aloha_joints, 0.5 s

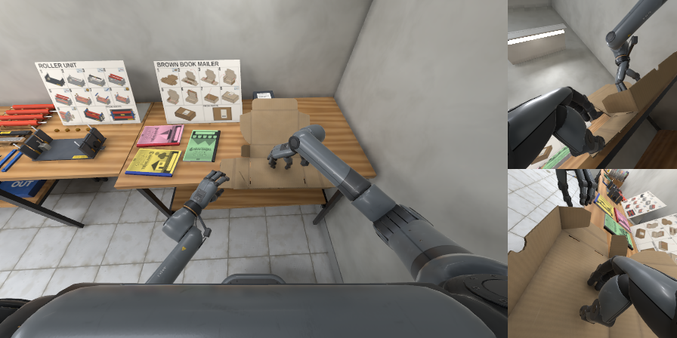R joints 31 31 -36 87 58 -66 -40, 593 -119 23, 5 -12 -99, 31 95 -10, 39, tips 17 19 123, 26 74 125, 6 75 124, -15 76 121. L joints -22 24 -27 105 -9 13 19, 480 123 45, 67 -38 -64, -56 32 -77, 39, tips 17 -19 124, 26 -75 125, 6 -75 125, -15 -75 121. Torso joints 702. Base. Head 0 54. Camera 121 0 647, 59 0 -81, 0 -100 0
[-0.382, 0.413, -0.473, 1.827, -0.157, 0.231, 0.337, 0.41, 0.017, -0.019, 0.124, 0.026, -0.075, 0.125, 0.006, -0.075, 0.125, -0.015, -0.075, 0.121, 0.535, 0.543, -0.624, 1.512, 1.016, -1.156, -0.692, 0.41, 0.017, 0.019, 0.123, 0.026, 0.074, 0.125, 0.006, 0.075, 0.124, -0.015, 0.076, 0.121, 0.702, 0.000, 0.000, 0.000, -0.001, 0.944]

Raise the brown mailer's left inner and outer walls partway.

[-0.369, 0.396, -0.475, 1.775, -0.150, 0.263, 0.322, 0.41, 0.017, -0.019, 0.124, 0.027, -0.075, 0.125, 0.006, -0.075, 0.125, -0.016, -0.075, 0.121, 0.536, 0.539, -0.637, 1.494, 1.004, -1.154, -0.691, 0.44, 0.017, 0.019, 0.123, 0.026, 0.079, 0.125, 0.006, 0.075, 0.124, -0.016, 0.076, 0.121, 0.701, 0.000, 0.000, 0.000, -0.002, 0.944]
